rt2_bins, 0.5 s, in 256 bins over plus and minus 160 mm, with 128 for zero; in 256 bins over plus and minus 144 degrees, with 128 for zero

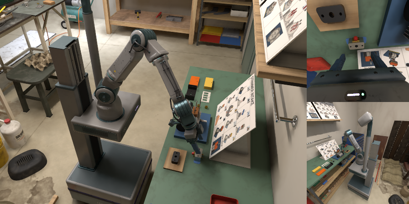R 596 -156 88, 42 1 -91, -2 100 1, 80. Base. Camera 621 -967 987, -23 74 -63, 96 30 0

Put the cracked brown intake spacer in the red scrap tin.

0 81 178 198 128 128 128 71 128 128 128
